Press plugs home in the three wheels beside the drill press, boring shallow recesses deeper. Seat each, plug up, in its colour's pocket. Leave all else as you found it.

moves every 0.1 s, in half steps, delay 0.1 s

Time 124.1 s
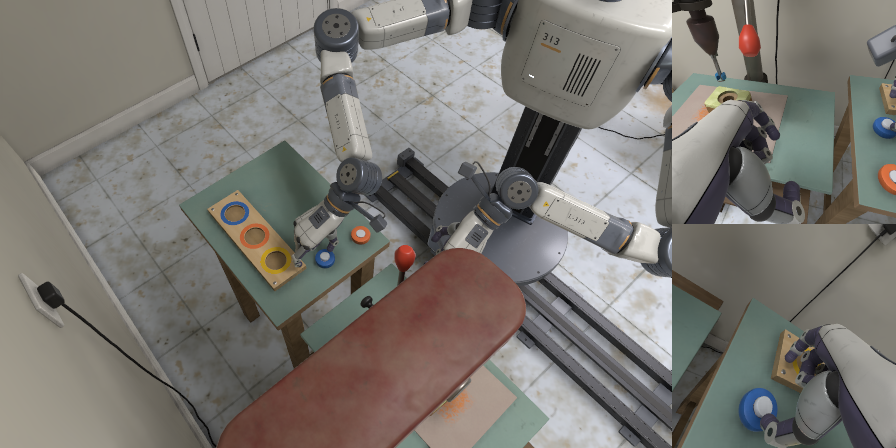C557 R483742383489599494416488447044t515507620i515587621m506544574r490541566l479540559e498673478 L545729377446582520535500594033t515486609i516420609m506456574r490460566l478460559e656708363

R496498497l500499501
hold
hold
hold
R491500489
R484502479
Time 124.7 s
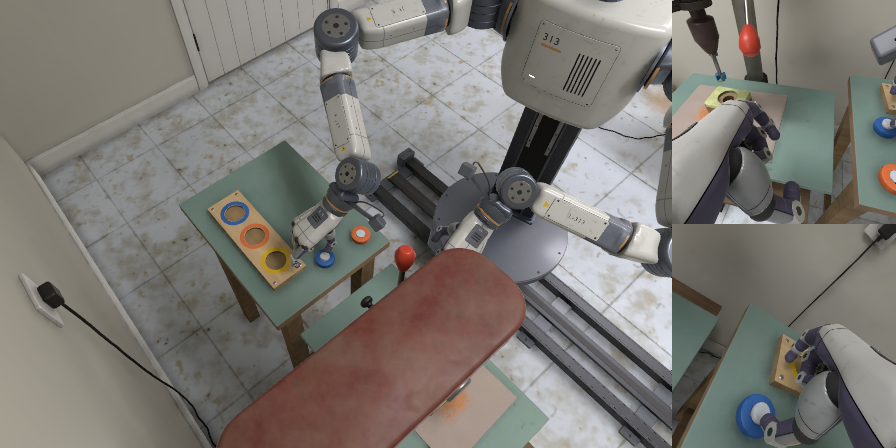C557 R483742382488599492417486446044t515507620i515587621m506544574r490541566l479539560e498673479 L545729377446582520535500594033t515486609i516420609m506456574r490460566l478460559e656708363

R485506481
R493510492
R497510499
R499510503
R499516503
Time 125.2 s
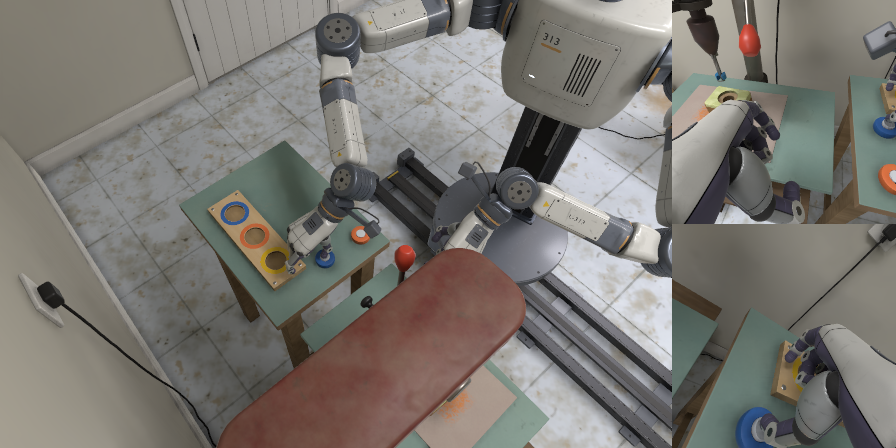C557 R480743379489599492417486446044t515506620i515587621m506544574r490541566l479539560e499674476 L545729377446582520535500594033t515486609i516420609m506456574r490460566l478460559e656708363

R499520503
R498524505
R498528505501502502500
hold
R497528504t500497501
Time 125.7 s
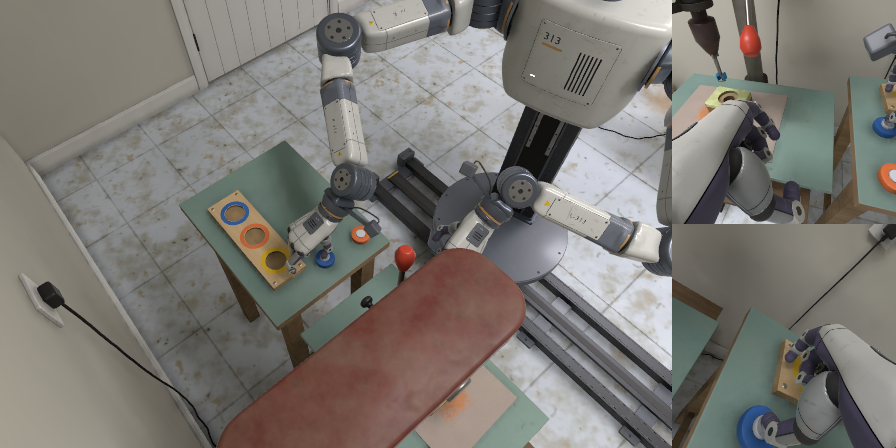C557 R481743379489599492417487446042t515508619i515587621m506544574r490541566l479539560e499675476 L545729377446582520535500594033t515486609i516420609m506456574r490460566l478460559e656708363

hold
Rt501496502
Rt501495502
R497528502
R497530502503500505500
R496532500t500496501e504504491
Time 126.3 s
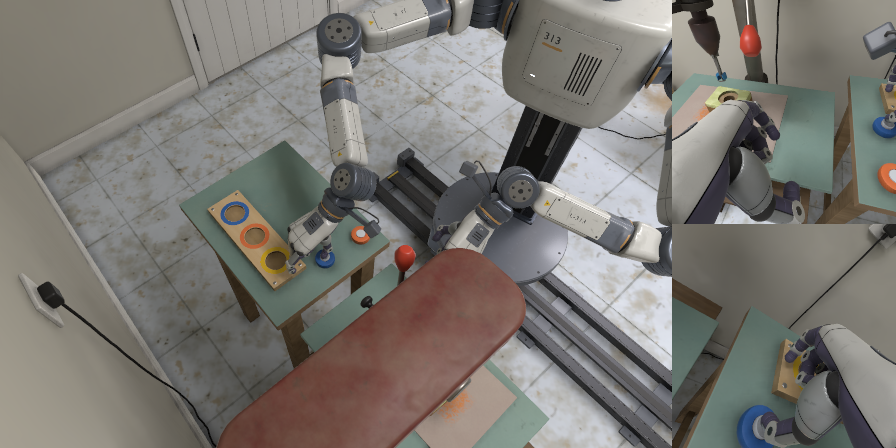C557 R481743379490599493416487447042t515508620i515587621m506544574r490541566l479539560e499675476 L545729377446582520535500594033t515486609i516420609m506456574r490460566l478460559e656708363

R496534500506500506500
R496538500
R495540503t501497500
R493542504t502498500
hold
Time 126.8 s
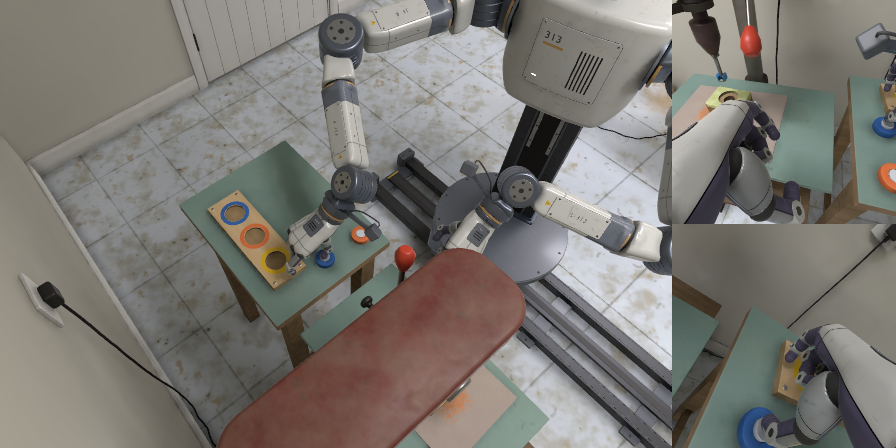C557 R480743379488599495417488446044t514507620i515587621m506544574r490541566l479539560e499673474 L545729377446582520535501594033t515486609i516420609m506456574r490460566l478460559e657708364

hold
Rt503500501
hold
Rt503501501
R496542505502500508500
R498544508506500510500t504501501
R498546508506502510500
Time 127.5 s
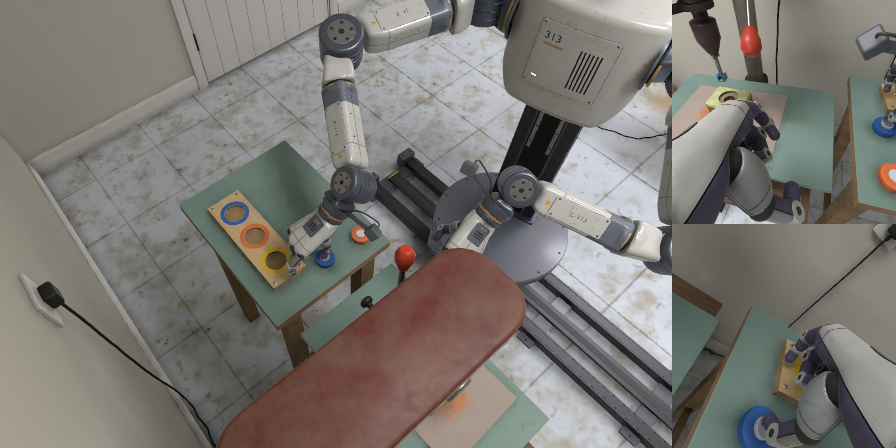C557 R481743379489599496417489446043t514507619i515587621m506544574r490541566l479539560e499674474 L545729377446582520535501594033t515486609i516420609m506456574r490460566l478460559e657708364

R496548509505502509500
R496550509
R493544508501500506500
R494542510t502497501
hold
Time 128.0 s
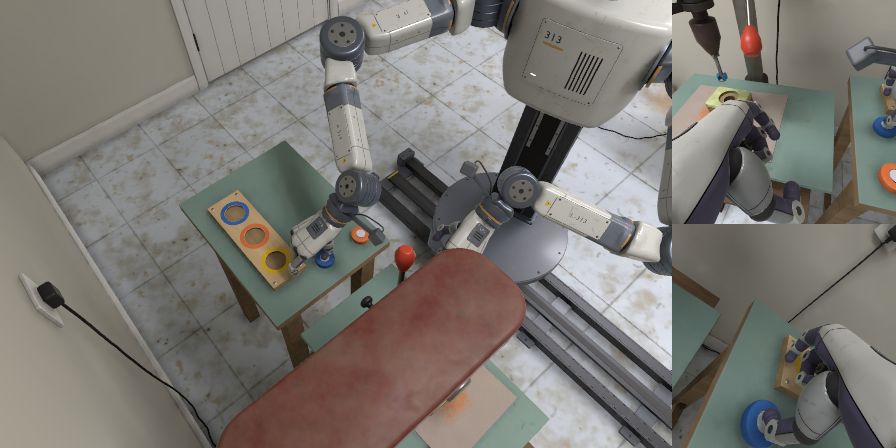C557 R481745380486599500417488445039t516512618i515587621m506544574r490541566l479539560e500674472 L545729377446582520535501594033t515486609i516420609m506456574r490460566l478460559e657708364

R491542509t500495502
R490542508
Rt499494502
Rt498494502
hold
R490528508497500502500t497494502
R490502508489500497500t497494502
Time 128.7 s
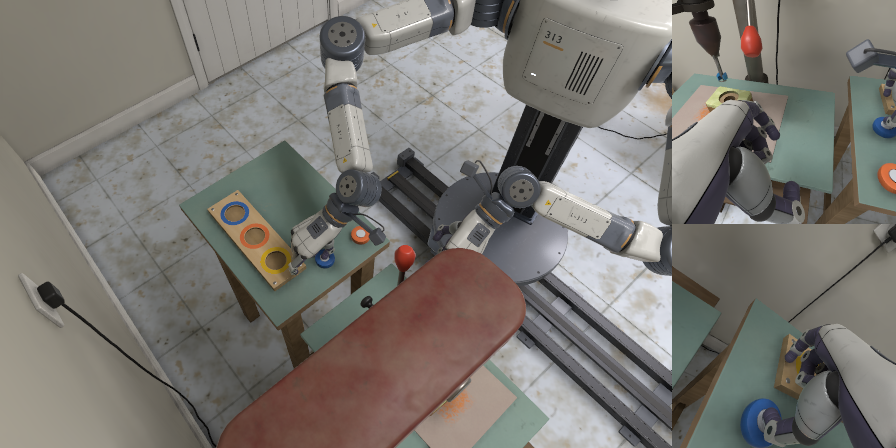C557 R481745380486599499417488445039t516512617i515587621m506544574r490541566l479539560e500674473 L545729377446582520535501594033t515486609i516420609m506456574r490460566l478460559e657708364

R490482508486500496500t498499497i500495492
R492470507490500499500t499502492
R516466512491498496500i500496492e491482528
R548482533488496486500t501503496i500500499e486488553
R569498551484496479500t500503501i500496499m500500499r500500499l500501499e484498571
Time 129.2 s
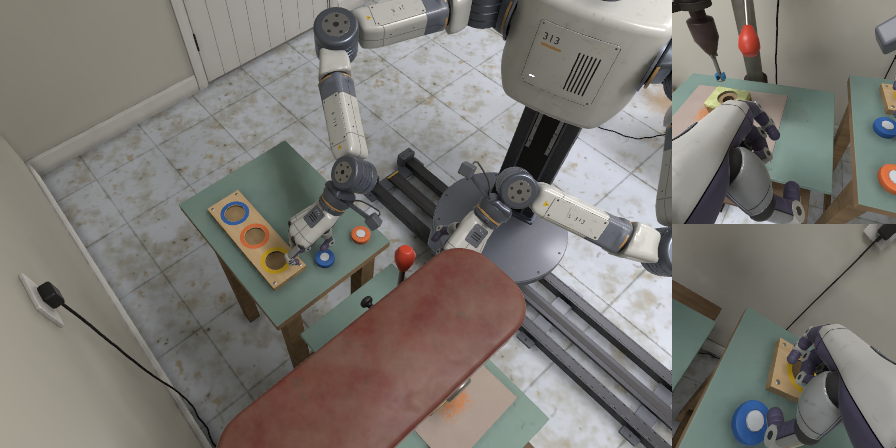C557 R483740382491599491417487446035t515513611i515581613m506544574r490541566l479539560e498672479 L545729377446582520535500594033t515486609i516420609m506456574r490460566l478460559e656708363

R575502557481496474500t500501498i500498497m501500500r500499500l501500500
R575502557481494474500t500502500i500497499r500500499
R580502556483494473500t501505499i501496499m500500498r500500497l500500498
R571506550485494477500t501499500i500501500m500500501r499500500l500501500
R557518541487496480500t500501500i500499499m500499500r500499500e500506550
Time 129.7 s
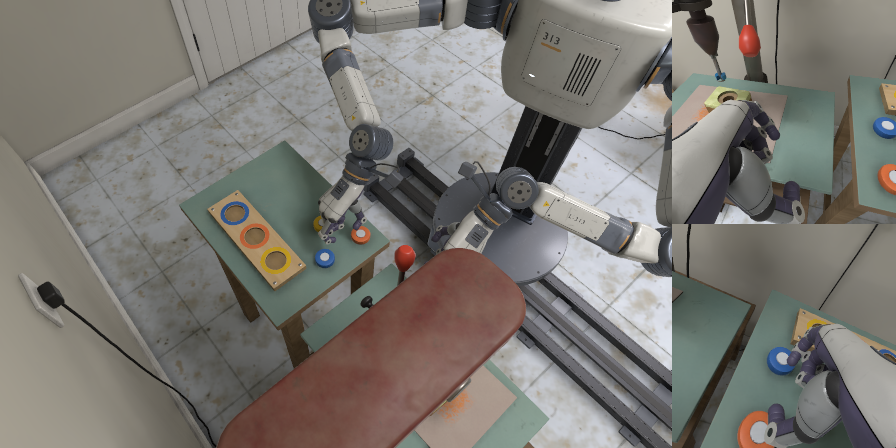C557 R501740394510597477417495444030t515516611i515578612m507544573r490541565l479539559e495674498 L545729377446582520535500594033t515486609i516420609m506456574r490460566l478460559e656708363

R539520529490498487500t500503499i500497498m500500498r500500499l500500499e501504531
R518516513496498493500t500506499i501493498m500500497r500500497l501500497e502508515
R504510503t500497498i500503499m500500501r500500501l500499501e500504504
Rt500495499l500500502e500500500
Rr500500502l500500502
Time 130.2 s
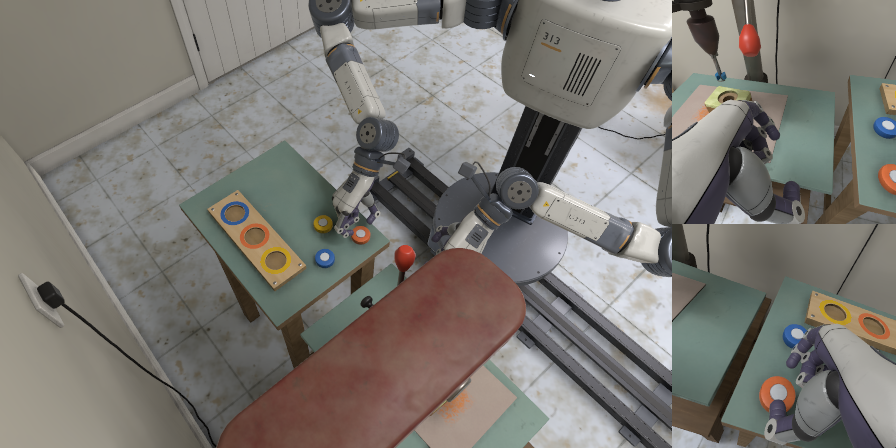C557 R510743400521593470418500442027t515518609i516576609m506543572r490540564l479539558e495676505 L545729377446582520535500594033t515486609i516420609m506456574r490460566l478460559e656708363

Rr500500501l500500501
hold
R500504500
R500514500
R502528499
R502536499
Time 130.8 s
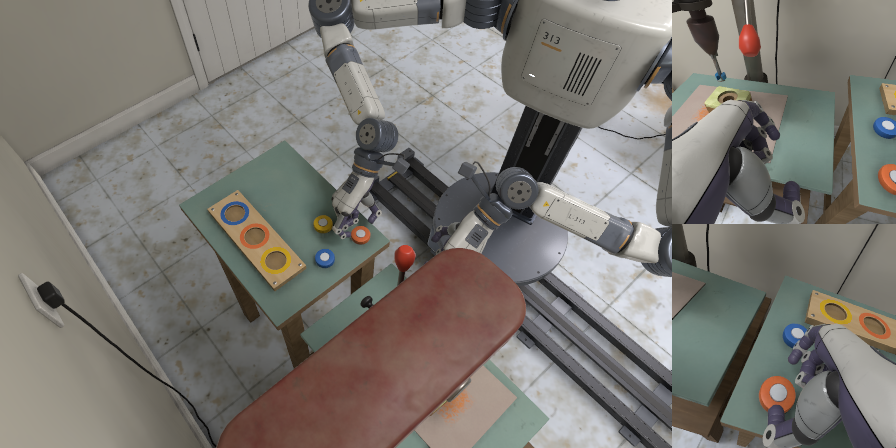C557 R510743400521593471418500442033t516514609i516580609m506543574r490540566l478539560e495676505 L545729377446582520535500594033t515486609i516420609m506456574r490460566l478460559e656708364

R500534500
R500526500
R500516500
R500508500
hold
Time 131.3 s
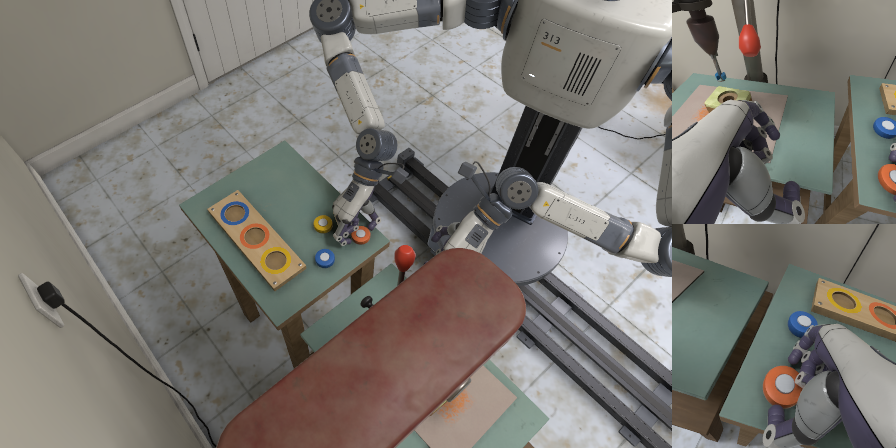C557 R510751400521593471418500442033t516514609i516580609m506543574r490540566l478539560e496679504 L545729377446582520535500594033t515486609i516420609m506456574r490460566l478460559e656708364

hold
Rt501504498i501495498
Rt501505498
hold
Rt500503499i500495500
Ri500496499
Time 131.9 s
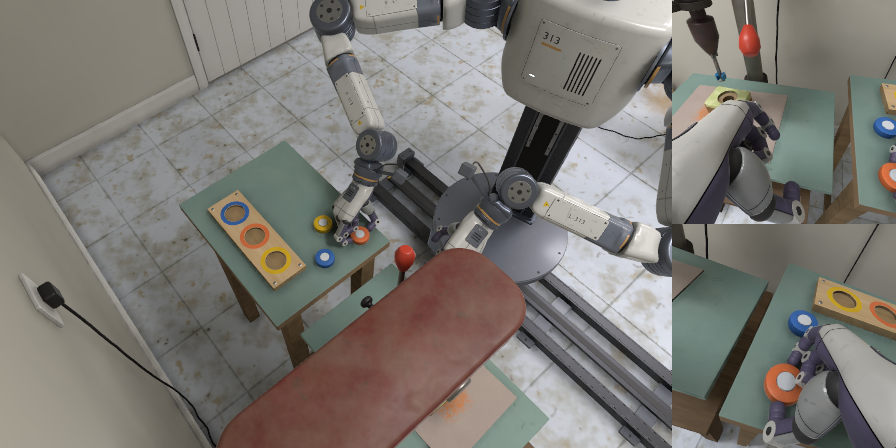C557 R510752400521593471418500442027t516517607i516576608m506543574r490540566l478539560e496680504 L545729377446582520535500594033t515486609i516420609m506456574r490460566l478460559e656708364

Rt500508498i501491497m500500497r500501498l501501498
Rt501514497i502488495r500500497
Rt501515496i502487495m500500497l501500497
R500496500i502486495m500500497r500500497l501500497
R500476500m500500497r500500497
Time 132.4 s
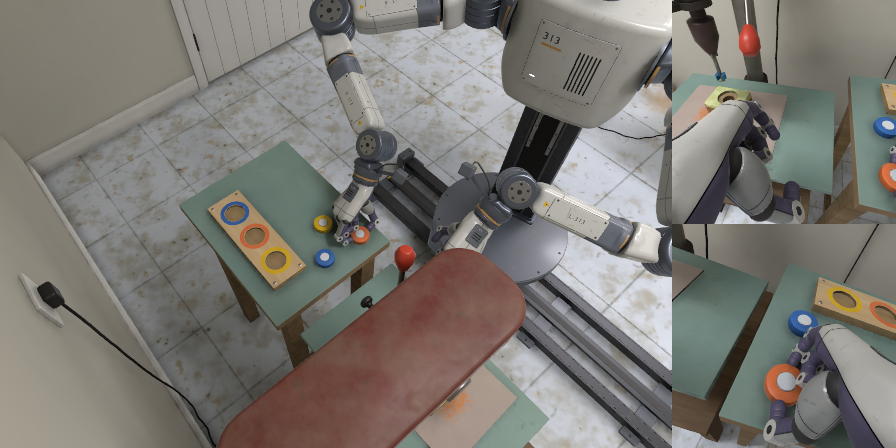C557 R510752400521593471418500442025t516519607i516574607m506543572r490540564l479540558e496680504 L545729377446582520535500594033t515486609i516420609m506456574r490460566l478460559e657708364

R496454500t501515496m500500497r500500497l500500498
R476448502m500500497r500500497l500500498
R451456502502502499500
R422474500503504496500m500500497r500501497l500501498
R402490500503506496500e499480510
